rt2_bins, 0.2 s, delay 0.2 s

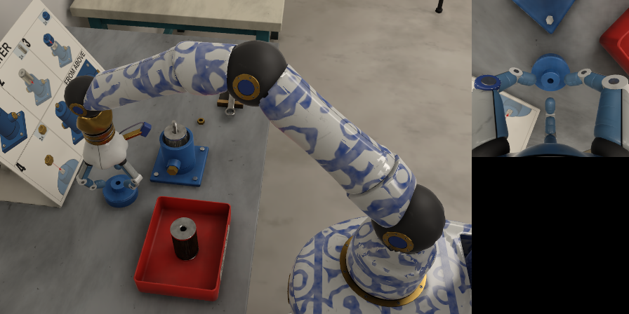R 623 -140 55, -1 -3 -100, -13 99 -2, 48, tips 0 -32 132, 27 16 132, -27 16 133. Base. Camera 281 442 861, 8 -64 -76, -99 -13 0

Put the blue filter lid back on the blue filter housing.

0 128 128 123 128 128 128 169 128 128 128 128 128 128 128 128 128 128 128 128
